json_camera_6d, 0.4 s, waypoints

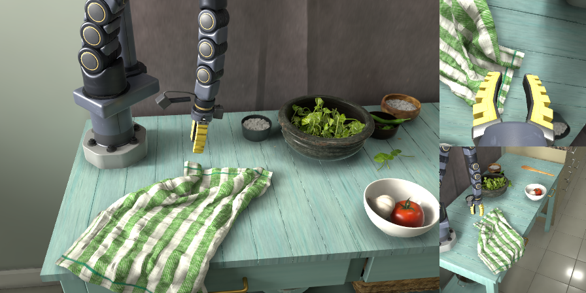R -53 -13 999, -18 83 53, -15 -56 82, 33. Camera 669, 0 -81 -58
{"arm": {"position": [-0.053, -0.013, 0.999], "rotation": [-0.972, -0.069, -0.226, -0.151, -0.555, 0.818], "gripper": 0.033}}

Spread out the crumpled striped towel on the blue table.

{"arm": {"position": [-0.068, 0.020, 1.042], "rotation": [-0.927, -0.324, -0.189, -0.117, -0.228, 0.967], "gripper": 0.028}}
